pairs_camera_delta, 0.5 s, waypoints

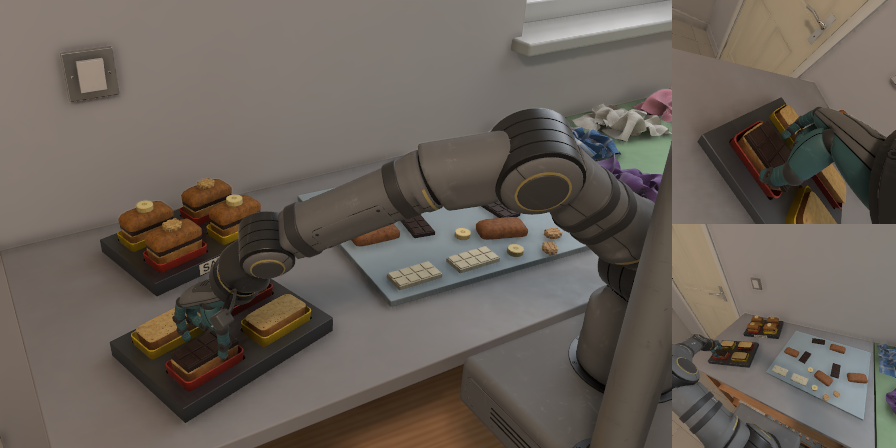R -179 161 961, -1 86 51, -84 -28 46, 34, tips 12 7 104, 13 72 105, 5 36 62. Base. Camera 693, 1 -86 -51

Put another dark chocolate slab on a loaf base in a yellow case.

position x=+53 y=-59 z=+41 rotation rx=-0.2 ry=-5.5 rz=-3.5 grip=-1 thumb thumb_x=+0 thumb_y=+0 thumb_z=+0 index index_x=-1 index_y=-1 index_z=+0 middle middle_x=+0 middle_y=+0 middle_z=+1 | base forward=+0 left=+0 turn_left=+0.0
